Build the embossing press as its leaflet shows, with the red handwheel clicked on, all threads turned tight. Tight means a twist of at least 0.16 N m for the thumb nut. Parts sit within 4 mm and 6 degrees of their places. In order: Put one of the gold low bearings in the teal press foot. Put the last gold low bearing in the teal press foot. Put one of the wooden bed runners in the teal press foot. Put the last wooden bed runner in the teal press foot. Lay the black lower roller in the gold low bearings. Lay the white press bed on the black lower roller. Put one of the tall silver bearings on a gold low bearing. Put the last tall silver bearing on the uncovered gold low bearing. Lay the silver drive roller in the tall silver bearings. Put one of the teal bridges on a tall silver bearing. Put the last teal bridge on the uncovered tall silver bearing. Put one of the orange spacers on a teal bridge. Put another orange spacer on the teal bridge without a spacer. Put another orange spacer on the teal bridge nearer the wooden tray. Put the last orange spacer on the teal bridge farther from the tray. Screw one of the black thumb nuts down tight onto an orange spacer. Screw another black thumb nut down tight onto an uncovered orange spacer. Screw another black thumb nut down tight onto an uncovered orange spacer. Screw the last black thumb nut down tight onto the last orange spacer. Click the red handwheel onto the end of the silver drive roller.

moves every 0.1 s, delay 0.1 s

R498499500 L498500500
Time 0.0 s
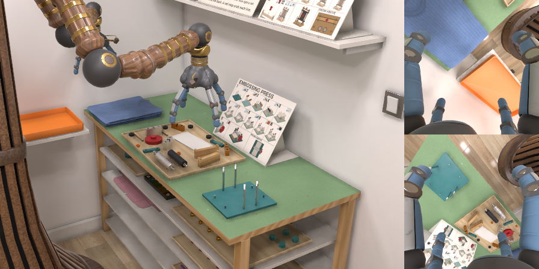C523 R499669687500600500445500583195t500390679i609500679m500609679r391500679e428606609 L371685877500600500555500417195t500610679i610500679m500390679r390500679e366619773

hold
L500499501
L502497503
L503496505501500499500
L504495506e499500504
L506493507502500498500e498501506
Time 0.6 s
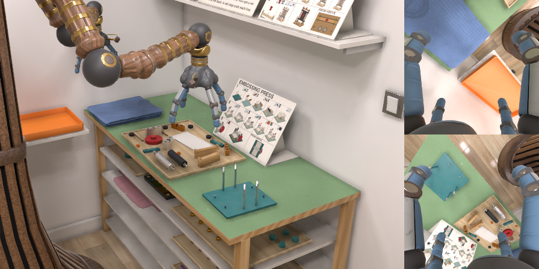C523 R499669687500600500445500583195t500390679i609500679m500609679r391500679e428606609 L373684878500600501555500417195t500610679i610500679m500390679r390500679e367619774

L507491509502501498500e500499506
L508490510502501498500e501498508
L510489511502500498500e500499509
L512488512503501498500e500499509
L512487514503501498500e500499510
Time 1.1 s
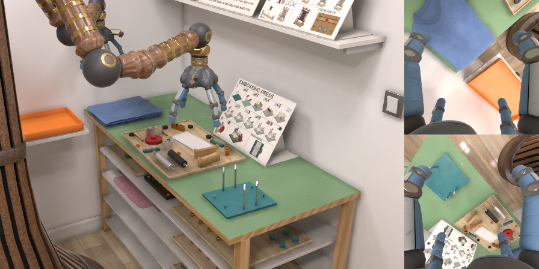C523 R498669687500600500445500583195t500390679i609500679m500609679r391500679e428606609 L379678884503600504555502416195t500610679i610500679m500390679r390500679e366619777

L514485514503501497500e500498511
L515484514504501497500e499498511
L515483514504501497500e498499511
L514483514504501497500e498499513
L515482514504502497500e498498513
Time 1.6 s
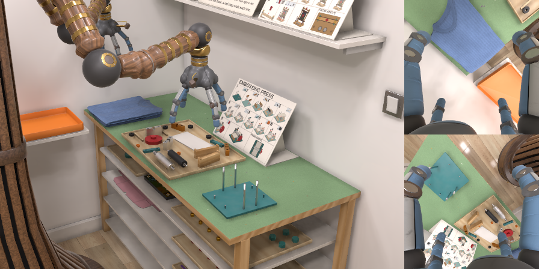C523 R498669687500600500445500583195t500390679i609500679m500609679r391500679e428606609 L388669892508599510553505415195t500610679i610500679m500390679r390500679e365618783

L516482514504502498500e498498514
L517482513503502498500e497499514
L516482512503502497500e496499514
L516483510503502497500e495499513
L516483509503502498500e494499513
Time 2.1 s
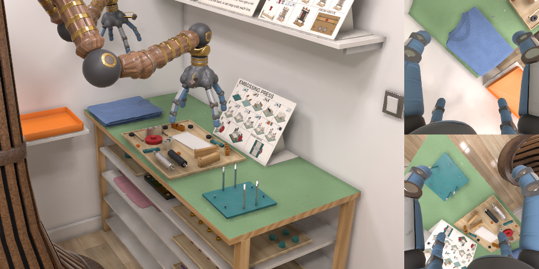C523 R499669687500600500445500583195t500390679i609500679m500609679r391500679e428606609 L398659899511598516550508414195t500610679i610500679m500390679r390500679e363617790

L515484508503502498500e494499513
L515485507503502498500e494499513
L515487506503503499500e493499513
L514488504503503499500e492499513
L512490502502503499500e492499513
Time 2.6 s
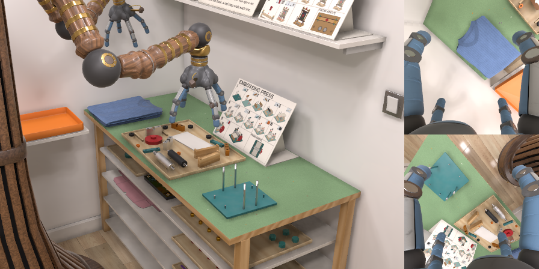C523 R498669687500600500445500583195t500390679i609500679m500609679r391500679e428606609 L407651903513597520546512412195t500610679i610500679m500390679r390500679e360617797

L512492501501503499500e492499513
L511494500501503500500e491499513
L509498499e490499513
L508501499e490499513
L507504499499501499500e490498514
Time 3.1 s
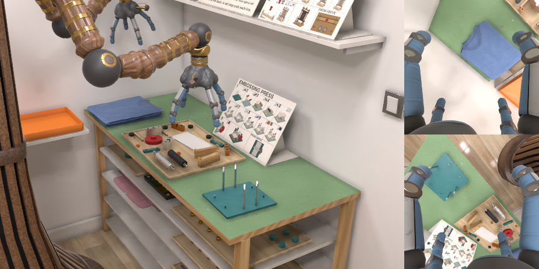C523 R498669687500600500445500583195t500390679i609500679m500609679r391500679e428606609 L414648903514597522543514411195t500610679i610500679m500390679r390500679e354617804

L505506499498501500500e489498514
L503508499498501500500e489498514
L500510499498500500500e489498513
L498513499497499500500e488498512
L496514499497498500500e489498512
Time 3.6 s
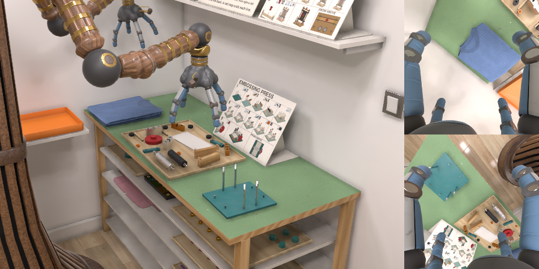C523 R498669687500600500445500583195t500390679i609500679m500609679r391500679e428606609 L417653903512597519542512410195t500610679i610500679m500390679r390500679e347616811

L494514499497498501500e489498512
L493515498497498501500e488498511
R499499500 L491516497496498501500e488498510
L490516497496498501500e489498510
L490516497496497501500e489498509
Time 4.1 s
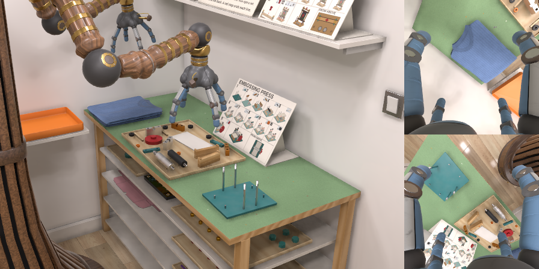C523 R498669687500600500445500583195t500390679i609500679m500609679r391500679e428606609 L414662901509599513546507411195t500610679i610500679m500390679r390500679e340616816

L489517496496497501500e489498508
L488517496497498502500e490498507
L488516495497498502500e490498506
L488514495497497501500e491498506
L487514495497497502500e492498506
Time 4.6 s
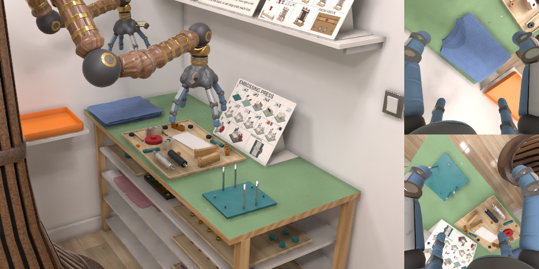C523 R498669687500600500445500583195t500390679i609500679m500609679r391500679e428606609 L408672899505600507550504414195t500610679i610500679m500390679r390500679e333616819

L488513495497498502500e493498506
L489512496497498501500e494498505
L490511496497498501500e495498505
L491509496498499501500e496499505
L492507497498499501500e496499504
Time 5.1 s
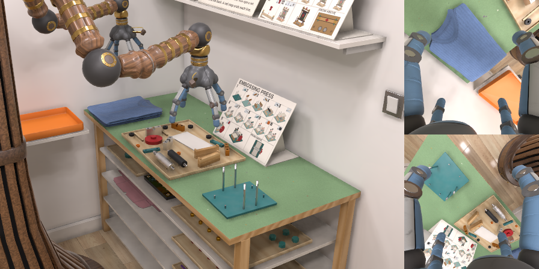C523 R498669687500600500445500583195t500390679i609500679m500609679r391500679e428606609 L403679897502600502554501416195t500610679i610500679m500390679r390500679e328616821

L493506497499499501500e498498504
L494504498499499501500e499498503
L496503497e500498503
hold
L498500500
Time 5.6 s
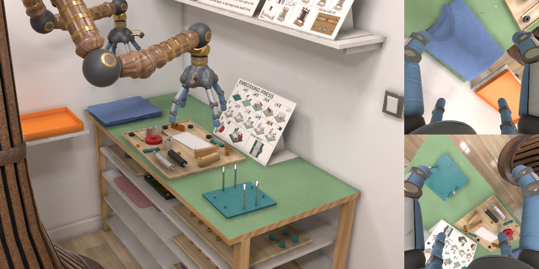C523 R498669687500600500445500583195t500390679i609500679m500609679r391500679e428606609 L400682895500600500555500416195t500610679i610500679m500390679r390500679e326616821

hold
L498499500500499500500
hold
L499499499 B501499500
B507496503
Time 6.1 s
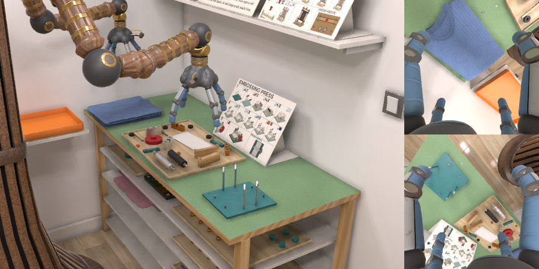C523 R498669687500600500445500583195t500390679i609500679m500609679r391500679e428606609 L400682896500600500556500417195t500610679i610500679m500390679r390500679e326616821

B516489507
B526482511
B534478514
B539475516
B539475516
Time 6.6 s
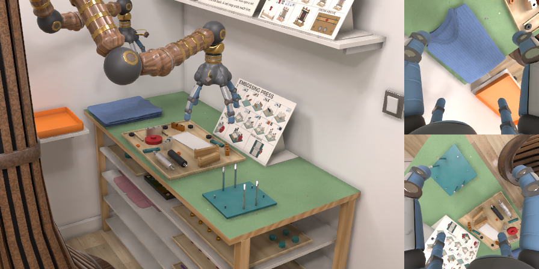C523 R514669694500600500441500581195t500390679i609500679m500609679r391500679e444606613 L407682898500600500559500419195t500610679i610500679m500390679r390500679e335616821

B536477515
B530481513
B520487509
B509494505
hold
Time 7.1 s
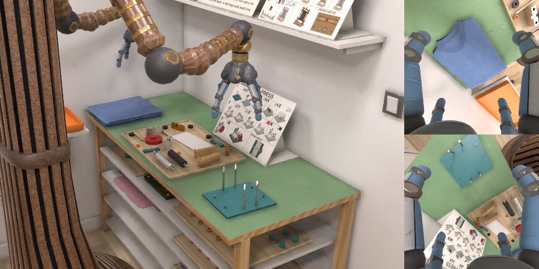C523 R535670703499600500438500578195t500390679i609500679m500609679r391500679e469606619 L419682902500600500563500422195t500610679i610500679m500390679r390500679e350616821

hold
hold
hold
hold
hold
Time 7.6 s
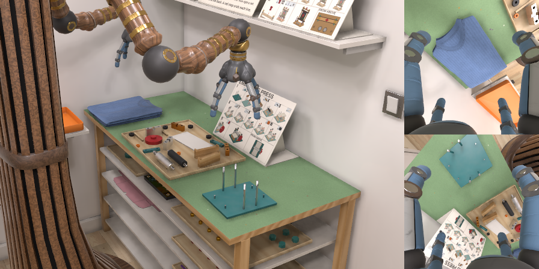C523 R533669703500600500438500578195t500390679i609500679m500609679r391500679e470606620 L417682902500600500563500422195t500610679i610500679m500390679r390500679e350616822

hold
hold
hold
R493493507500498500500t500501500i499500500m500499500r501500500 L497489500t500499500i499500500m500501500r501500500
R489488517500496500500t500507500i494500500m500494500r506500500 L498479501t500493500i493500500m500507500r507500500
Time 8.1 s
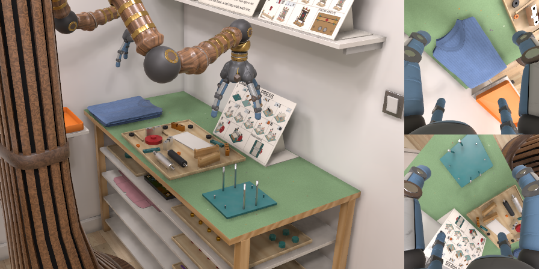C523 R533669703500600500437500578195t500390679i609500679m500609679r391500679e470606620 L417682902500600500563500422195t500610679i610500679m500390679r390500679e350616822

R484481528500495500500t500512500i488500500m500488500r512500500 L499473503t500488500i488500500m500512500r512500500
R479475537500493500500t500511500i489500500m500489500r511500500e521496518 L499471503t500489500i489500500m500511500r511500500
R475471542500491500500t500508500i489500500m500489500r511500500e538479513 L498469503t500492500i489500500m500511500r511500500
R474471543500491500500t500505500i489500500m500489500r511500500e550466512 L498469502t500495500i489500500m500511500r511500500
R473473543500491500500t500505500i489500500m500489500r511500500e551464519 L498469501t500495500i489500500m500511500r511500500
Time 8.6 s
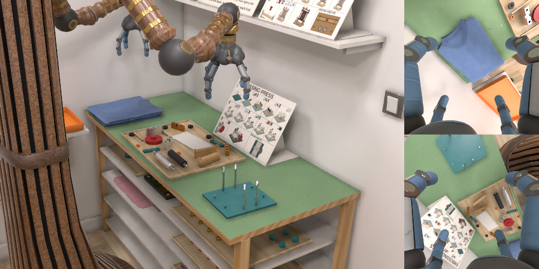C523 R523656722500600500428501569170t500405679i594500679m500594679r406500679e481602625 L417666904500600501563500422170t500595679i594500679m500406679r406500679e350615824

R472475544501490501500t500506500i489500500m500489500r511500500e547467528 L498469501t500494500i489500500m500511500r511500500
R472477546501490501500t500507500i489500500m500489500r511500500e540473536 L497469502t500493500i489500500m500511500r511500500
R472479547501490501500t500508500i489500500m500489500r511500500e529484544 L497469502t500492500i489500500m500511500r511500500
R471483548501490501500t500508500i489500500m500489500r511500500e525486548 L497469502t500492500i489500500m500511500r512500500
R470486549501490500500t500509500i489500500m500489500r511500500e527479550 L498469502t500491500i488500500m500512500r512500500e495485520
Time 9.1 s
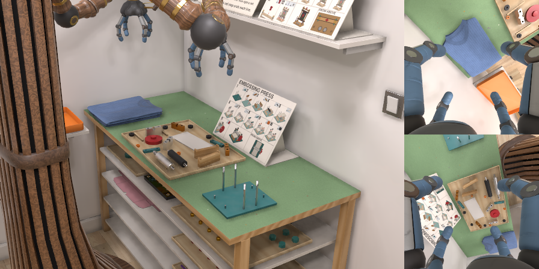C523 R508644748500600499416501554142t500415679i577500679m500577679r423500679e504586642 L416649905500600501563500422142t500585679i577500679m500423679r423500679e350611829

R471489549501490500500t500509500i489500500m500489500r511500500e521483553 L498469502t500491500i488500500m500512500r512500500e482477530
R471492549501489501500t500509500i488500500m500488500r512500500e511492555 L497468502t500491500i488500500m500512500r512500500e476472534
R470495549501489501500t500509500i488500500m500488500r512500500e505496556 L497469502t500491500i488500500m500512500r512500500e478470532
R470497549501490500500t500510500i488500500m500488500r512500500e501495556 L497469501t500490500i488500500m500512500r512500500e482470529
R470499549501490500500t500512500i487500500m500487500r513500500 L497472501t500488500i488500500m500512500r512500500e486472525
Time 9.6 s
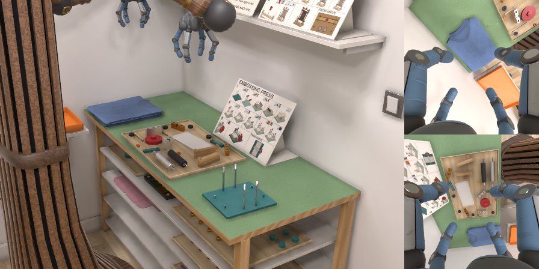C523 R491640776500600499407500536111t500430679i560500679m500560679r440500679e513579672 L415632907500600501563501422110t500571679i559500679m500441679r441500679e340600843

R471499549501489500500t500512500i487500500m500487500r513500500 L498477500t500488500i487500500m500513500r512500500e491477520
R472499548502489500500t500512500i487500500m500487500r513500500 L499486499t500488500i494500500m500506500r506500500e497486512
R472499548502490500500t500513500i487500500m500487500r513500500 Lt500487500i495500500m500505500r505500500e501494505
R471500548501490500500t500513499i487500499m500487499r513500499 Li499500500m500501500r501500500
R471499548501490500500t500513499i493500499m500493499r507500499 Lt500493498i486500496m500514496r514500496
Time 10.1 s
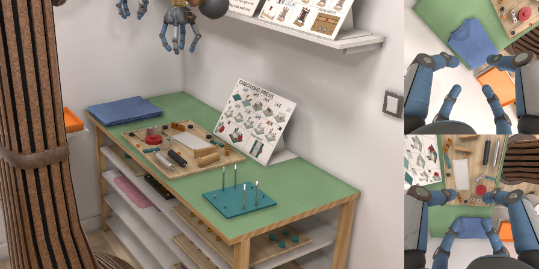C523 R475639805500600499401500516072t500449679i541500679m500541679r459500679e509575703 L415624907500600500563500422078t500551679i547500679m500453679r453500679e335591850

R471499548502490499500t500513500i494500500m500494500r506500500 Lt500498500i499500500m500501500r501500500
R472499548502490499500t500511500i497500500m500497500r503500500e477486550 Lt500494498i494500498m500506498r506500498
R473499547502490500500t500502499i493500498m500493498r507500498e475484548 Lt500498501i505500502m500495502r495500502
R475499543502490500500t500511495i479500491m500479491r521500491 Li504500501m500496501r496500501
R481499533502492500500t500502499i498500499m500498499r502500499 Lt500501501
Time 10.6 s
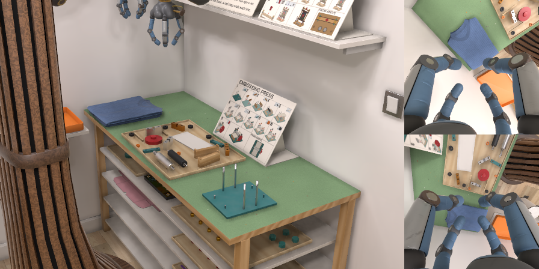C523 R459639833500600499400500496047t500464678i531500678m500531678r469500678e497568733 L415624907500600500563500422067t500544678i542500678m500458678r458500678e335591850

R488499521502495500500t500510497i490500495m500490495r510500495
R496499509t500495503i511500505m500511505r489500505
R500499500t500498501i503500502m500503502r497500502
Rt500496503i510500504m500510504r490500504
hold
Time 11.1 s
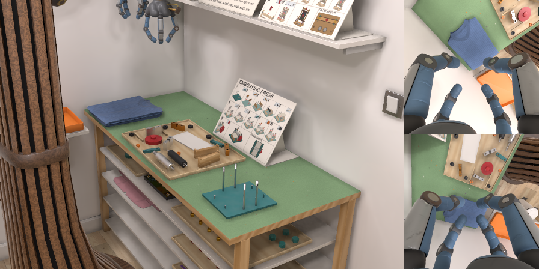C523 R454639841500600500401500490040t500467678i528500677m500528677r472500677e489566743 L415624907500600500563500422070t500545679i545500679m500455679r455500679e335591850

hold
Ri502500501
R500499498 L499498498
hold
hold
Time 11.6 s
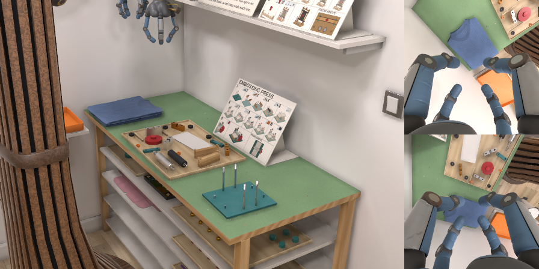C523 R454639841500600500401500490046t500467679i533500679m500532678r468500678e490566742 L415624907500600500563500422070t500545679i545500679m500455679r455500679e335591850

L500498497
R500499497
hold
R500500498
R500502498e498500504 L499502499e502500503
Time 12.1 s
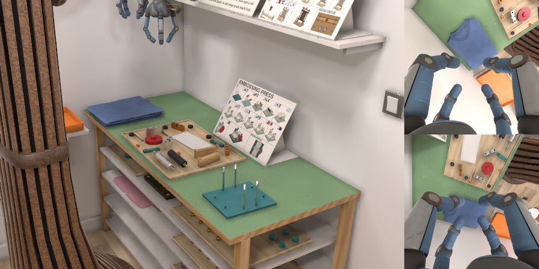C523 R454639841500600500401500490046t500467679i533500679m500532678r468500678e490566742 L415624907500600500563500422070t500545679i545500679m500455679r455500679e335591850

R500505498e498504504 L500505498e502504503
R500508498e497509504 L500508498e503508502
R500511498500500500500e497512504 L500511498e503511502
R500515498e497514504 L500514498e502514502
R499517498e497517504 L500517498e502516502
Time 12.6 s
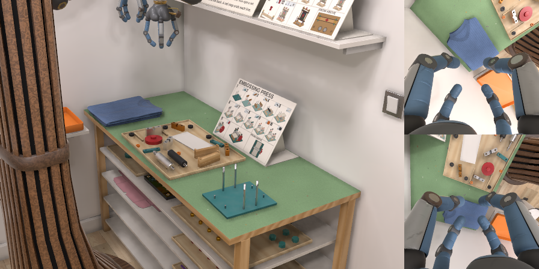C523 R454645841500600500401500490046t500467679i533500679m500532678r468500678e490570742 L415629907500600500563500422070t500545679i545500679m500455679r455500679e335595850

R499519498e497519503 L500519498e502518501
R499523498e496521503 L499522498e502520500
R500523498e496521503 L499522498e502520500
R500520498e497520503 L500521498e502519501
R500519498e497520503 L500520498e503518502
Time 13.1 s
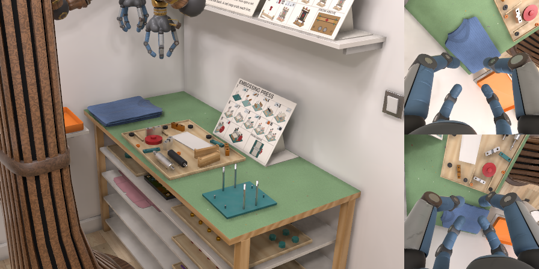C523 R454657841500600500401500490046t500467679i533500679m500532678r468500678e490581742 L415641907500600500563500422070t500545679i545500679m500455679r455500679e335606850

R500519498e497520503 L500518498e503518502
R500519498e497519503 L500518498e503518502
R499519498e497519503 L500518498e502518502
R499518498e498519503 L499518498e502518502
R500518498e498519503 L499518498e502518502
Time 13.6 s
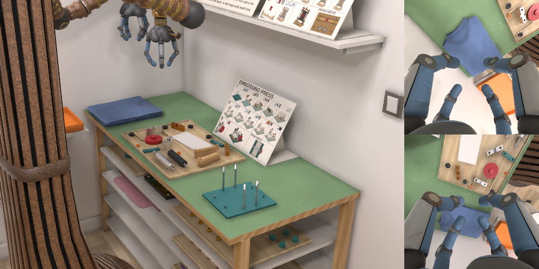C523 R454669841500600500401500490046t500467679i533500679m500532678r468500678e490592742 L415653907500600500563500422070t500545679i545500679m500455679r455500679e335618850

R500519498e497520503 L500519498e503518502
R500519498e497519503 L500519498e503518502
R500518498e497518503 L500518498e503518502
R500518498e497518503 L500517499e502517502
R499518498e497519503 L500517498e502517502
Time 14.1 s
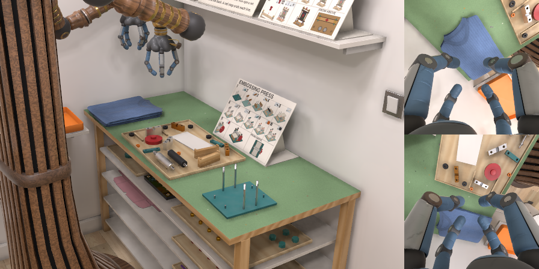C523 R454680841500600500401500490046t500467679i533500679m500532678r468500678e490603742 L415664907500600500563500422070t500545679i545500679m500455679r455500679e335629850

R499518498e497519503 L499517498e502518502
R500519499e497519503 L499519498e502519501
R500519499e497519503 L500520499e503518501
R500519498e497519503 L500519499e503517502
R500518498e498519503 L500517498e502517502
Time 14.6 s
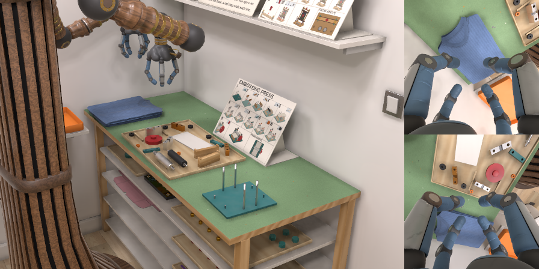C523 R454691841500600500401500490046t500467679i533500679m500532678r468500678e489614742 L415675907500600500563500422070t500545679i545500679m500455679r455500679e335640850

R500518498e498519503 L500517498e502518502
R500518498e498519503 L500518498e502518502
R500519498e497520503 L500519498e502519501
R499519498e497520503 L499519498e502519501
R499518498e498519503 L499518498e502518502
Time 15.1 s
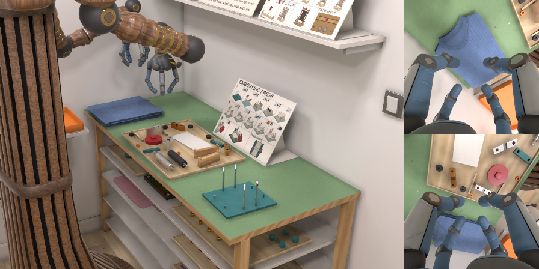C523 R454702841500600500401500490046t500467679i533500679m500532678r468500678e490626742 L415686907500600500563500422070t500545679i545500679m500455679r455500679e335651850

R500519499e498519503 L500518499e502518502
R500520499e497520503 L500519499e503519501
R500518498e497519503 L500518498e503519501
R500518498e498519502 L500518498e502518501
R500519498e498519503 L500518498e502518502
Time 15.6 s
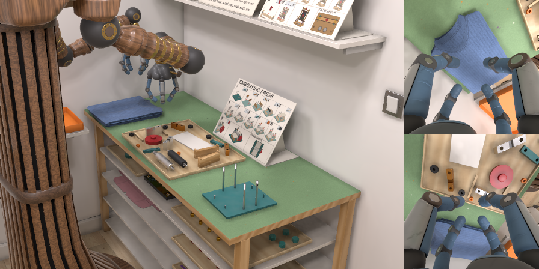C523 R454713841500600500401500490046t500467679i533500679m500532678r468500678e489637742 L415697907500600500563500422070t500545679i545500679m500455679r455500679e335662850

R499520498e497520503 L500520498e502519502
R500519499e497520503 L500519499e502519502
R500520499e497520503 L499519499e502519501
R500519498e498520502 L499519498e502519501
R499519498e498520502 L500519498e502519501
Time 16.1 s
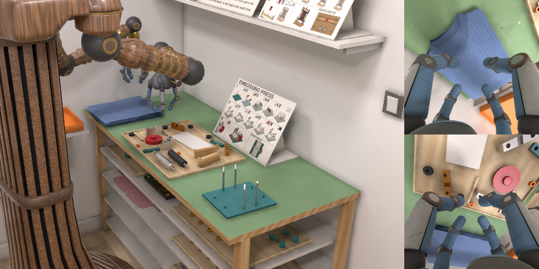C523 R454724841500600500401500490046t500467679i533500679m500532678r468500678e489648742 L415709907500600500563500422070t500545679i545500679m500455679r455500679e335673850

R500518498e498519503 L500518498e502518502
R500518499e498519503 L500518499e502518502
R500518499e498520503 L500517499e502519502
R499516499e498520503 L500515499e502518503
R500513498e499516503 L500512498e502515503
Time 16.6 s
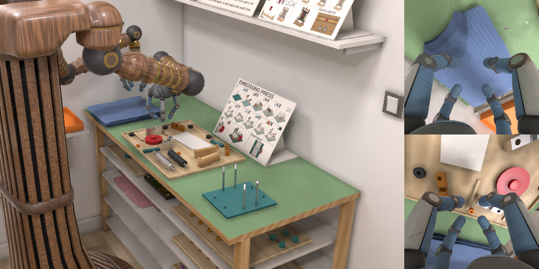C523 R454735841500600500401500490046t500467679i533500679m500532678r468500678e490659743 L415719907500600500563500422070t500545679i545500679m500455679r455500679e335685850

R500509498e498511502 L500509498e502511501
R500506498e498507502 L500506498e502506501
R499504498e497504503 L499504498e502503501
hold
hold
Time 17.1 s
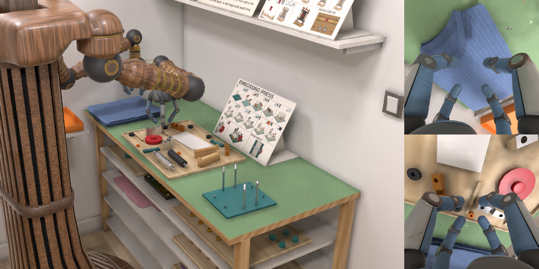C523 R454739841500600500401500490046t500467679i533500679m500532678r468500678e490665743 L415724907500600500563500422070t500545679i545500679m500455679r455500679e335691851

hold
R502491500
R506482502
R518481508500501500500
R530487515500502500500
R536497519500502500500
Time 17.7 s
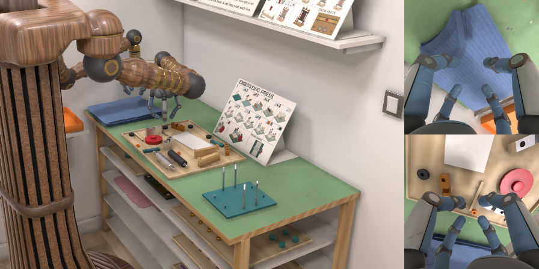C523 R458734843500600500400500490046t500467679i533500679m500532678r468500678e491662744 L415724907500600500563500422070t500545679i545500679m500455679r455500679e335691851

R534508518500502500500
R522515511
R509517503e493502506
R502511499 L500498498
hold
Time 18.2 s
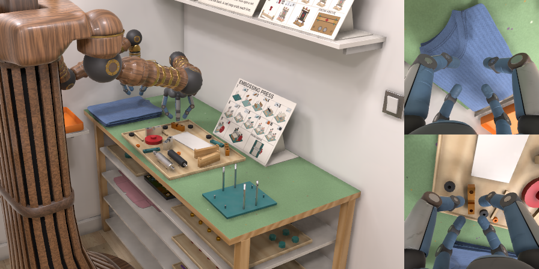C523 R472738851499600499400499493046t500467679i533500679m500532678r468500678e487660748 L415724907500600500563500422070t500545679i545500679m500455679r455500679e335691851

R500500498
hold
R499501499
R499511499
R499522498501501500500
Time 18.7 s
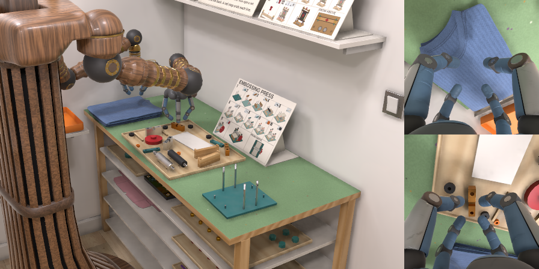C523 R472739851500600500400500493046t500467679i533500679m500532678r468500678e487660748 L415724907500600500563500422070t500545679i545500679m500455679r455500679e335691851

R499524498
R500519499
R500510498
R499502498
hold
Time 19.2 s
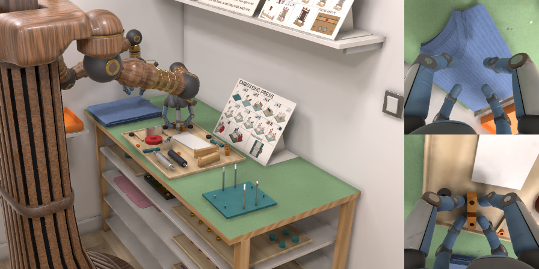C523 R472750851500600500400500494046t500467679i533500679m500532678r468500678e485665748 L415724907500600500563500422070t500545679i545500679m500455679r455500679e335691851

hold
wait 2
Rt500505500i495500500m500496501r504500501
hold
Rt500505500i495500500m500495500r505500500
Rt500505500i494500500m500494500r506500500
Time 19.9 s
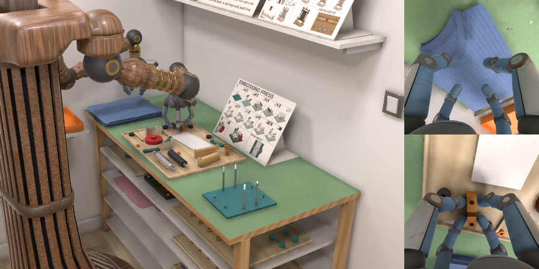C523 R472750851500600500400500494040t500471679i530500679m500530679r470500679e485665747 L415724907500600500563500422070t500545679i545500679m500455679r455500679e335691851

Rt500505500i495500500m500494500r506500500
Rt500505500i494500500m500494500r506500500
Rt500500499i499500499m500496499r507500499
Rt500504498i495500497m500494497r505500497
Rt500508496i489499494m499488494r511501494
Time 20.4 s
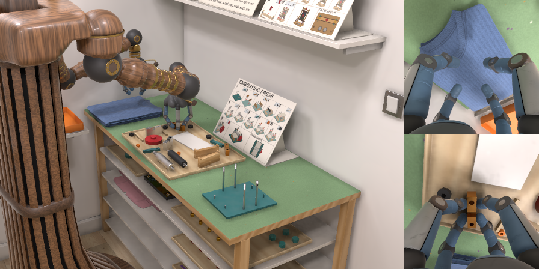C523 R472750851500600501400500494030t500475679i525500679m501524680r477499680e485665747 L415724907500600500563500422070t500545679i545500679m500455679r455500679e335691851

Rt500512494i483499491m499483491r515501491
R500493498m498484491r515502492
R500483499i485497492m497486492
R500473499i486495493r513504493
R500466497e507484502
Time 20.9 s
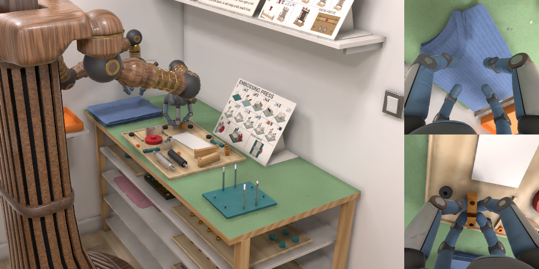C523 R472746851500600501400500494023t500478678i521503677m502520678r479498678e486664747 L415724907500600500563500422070t500545679i545500679m500455679r455500679e335691851

R503464490500502500500i487494493m496488493r513505493e513484497
R508465480499506500500
R513473467499510501500
R517483455500513501500i487493493m495487493r513506493
R520490447500515500500e528513456
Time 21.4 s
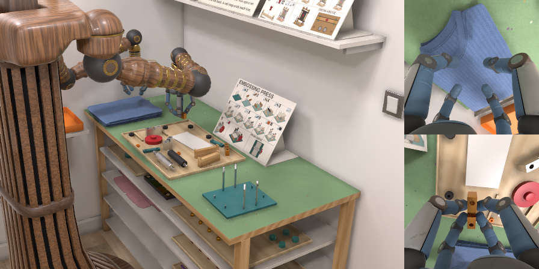C523 R476729841500600501400500505023t500478678i521502677m502521677r479498678e496659740 L415724907500600500563500422070t500545679i545500679m500455679r455500679e335691851

R521493445499516500500i487492493e525512455
R521494445499516501500e522511455
R520495445499515501500i487491493m494488494r513507493e518513454
R521495445498515501500e514513454
R521494446498516501500e513509453
